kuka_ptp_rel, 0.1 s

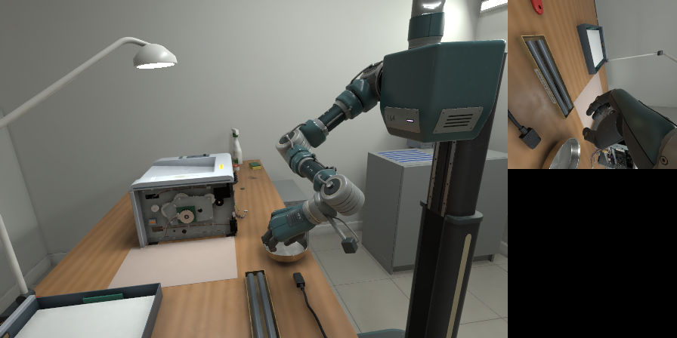R joints 56 3 -98 95 12 -114 67, 444 63 142, 10 -61 -79, 99 15 1, 23, tips 15 28 124, 24 66 126, 6 65 125, -10 40 66, -21 39 59. Torso joints 798. Camera 562 660 530, -9 -95 -28, -99 11 -5

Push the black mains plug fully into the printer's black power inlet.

PTP_REL {A1 -3.35, A2 -1.50, A3 0.31, A4 -3.91, A5 -2.66, A6 0.31, A7 -0.06}
GRIP(23.2)
